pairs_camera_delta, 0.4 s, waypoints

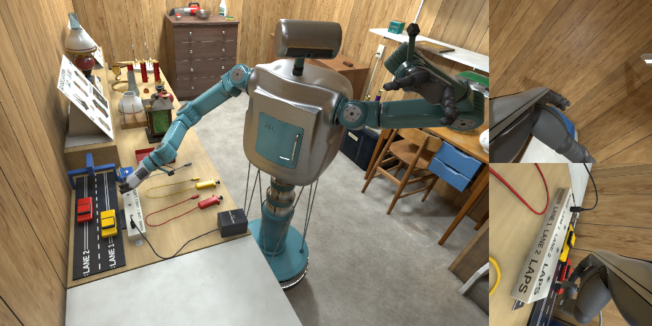R -478 96 1157, -78 35 52, -29 54 -79, 3, tips 18 33 106, 19 55 108, 6 45 63. L 331 -120 561, -71 43 -56, -70 -56 45, 96, tips 15 12 123, 21 -106 124, 4 -106 125. Base. Camera 871, 7 -80 -59

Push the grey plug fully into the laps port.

R: position x=+2 y=+5 z=+3 rotation rx=-1.3 ry=-3.6 rz=+4.8 grip=-3 thumb thumb_x=+0 thumb_y=+2 thumb_z=-2 index index_x=+2 index_y=-9 index_z=-6 middle middle_x=+0 middle_y=-1 middle_z=+1 | L: position x=+0 y=+0 z=+0 | base forward=+0 left=+0 turn_left=+0.0
